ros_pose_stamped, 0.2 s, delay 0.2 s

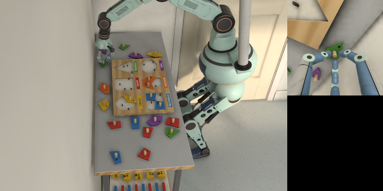R 619 -46 787, 10 0 -99, 99 2 10, 23, tips 0 -20 146, 17 9 146, -16 10 146. Base. Camera 568 1567 1952, -9 -74 -67, -99 11 1
pose: {position: {x: 0.6191, y: -0.0461, z: 0.7873}, orientation: {x: 0.698, y: 0.715, z: 0.035, w: 0.038}}
gripper: {position: 0.0225}
thumb: {thumb_x: 0.0000, thumb_y: -0.0196, thumb_z: 0.1462}
index: {index_x: 0.0167, index_y: 0.0093, index_z: 0.1458}
middle: {middle_x: -0.0164, middle_y: 0.0096, middle_z: 0.1459}
base: {forward: 0.0000, left: 0.0000, turn_left: 0.000}

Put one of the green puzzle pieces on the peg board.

pose: {position: {x: 0.6196, y: -0.0461, z: 0.7764}, orientation: {x: 0.698, y: 0.715, z: 0.036, w: 0.038}}
gripper: {position: 0.0129}
thumb: {thumb_x: 0.0000, thumb_y: -0.0140, thumb_z: 0.1467}
index: {index_x: 0.0123, index_y: 0.0065, index_z: 0.1465}
middle: {middle_x: -0.0125, middle_y: 0.0067, middle_z: 0.1466}
base: {forward: -0.0001, left: 0.0001, turn_left: 0.000}
